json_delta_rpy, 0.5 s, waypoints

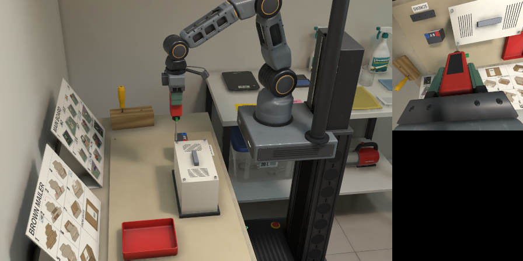R 454 96 1144, 0 0 -100, -1 100 0, 42. Base. Camera 595 1575 1920, -12 -84 -52, -99 13 2

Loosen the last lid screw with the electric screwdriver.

{"arm": {"position": {"x": -1.4, "y": 2.0, "z": -12.1}, "rotation": {"roll": 0.2, "pitch": 0.4, "yaw": 0.3}, "grip": 0.34}}
